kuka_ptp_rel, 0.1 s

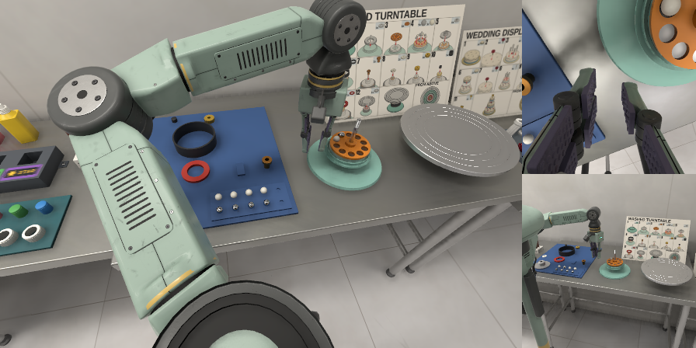R joints -31 106 75 109 69 97 124, 618 -206 106, -1 -4 -100, -43 -90 4, 23. Torso joints 560. Base. Head -10 50. Camera 232 -13 485, 63 -11 -77, -17 -99 0

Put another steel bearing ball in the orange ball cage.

PTP_REL {A1 -3.52, A2 0.06, A3 -0.64, A4 4.05, A5 -0.29, A6 -0.34, A7 -3.55}
